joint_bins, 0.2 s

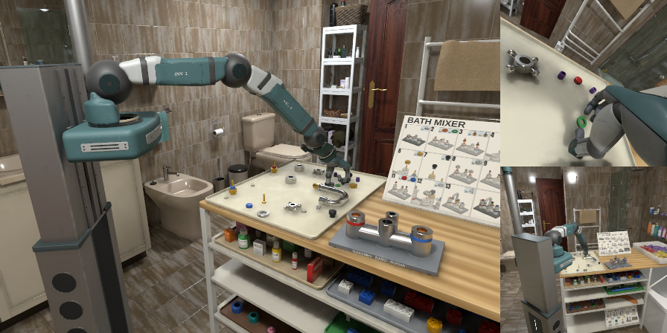R joints -16 81 54 7 0, 756 215 883, 0 0 -100, 96 28 0, 18, tips 17 24 106, 17 70 108, 6 44 74. Torso joints 823. Base. Camera 357 -923 1359, 6 95 -31, 100 -8 -4

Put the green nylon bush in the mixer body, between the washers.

128 129 127 128 128 49 128 128 128 128 128 128 128 128 128 128 128 128 128
